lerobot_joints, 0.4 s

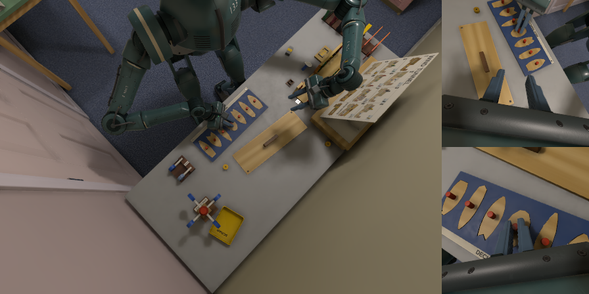R joints 44 54 -78 132 -146 52 30, 363 -77 764, 40 51 -76, 79 -61 1, 10. L joints 82 49 -77 92 -58 83 -69, 451 138 932, -24 -59 -77, -93 37 0, 38. Torso joints 308. Base. Camera 614 -261 1827, -17 9 -98, 50 87 -1
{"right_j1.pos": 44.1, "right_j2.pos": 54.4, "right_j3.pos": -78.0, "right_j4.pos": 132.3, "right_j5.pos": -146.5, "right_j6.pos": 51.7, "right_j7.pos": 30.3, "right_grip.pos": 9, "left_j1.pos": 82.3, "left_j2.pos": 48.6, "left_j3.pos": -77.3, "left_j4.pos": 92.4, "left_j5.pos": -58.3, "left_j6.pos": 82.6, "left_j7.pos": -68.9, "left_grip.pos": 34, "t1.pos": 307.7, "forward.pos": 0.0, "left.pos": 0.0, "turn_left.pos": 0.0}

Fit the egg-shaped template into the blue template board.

{"right_j1.pos": 44.1, "right_j2.pos": 54.4, "right_j3.pos": -78.0, "right_j4.pos": 132.3, "right_j5.pos": -146.5, "right_j6.pos": 51.7, "right_j7.pos": 30.3, "right_grip.pos": 18, "left_j1.pos": 82.3, "left_j2.pos": 48.6, "left_j3.pos": -77.3, "left_j4.pos": 92.4, "left_j5.pos": -58.3, "left_j6.pos": 82.6, "left_j7.pos": -68.9, "left_grip.pos": 34, "t1.pos": 307.6, "forward.pos": -0.1, "left.pos": -0.3, "turn_left.pos": 0.0}
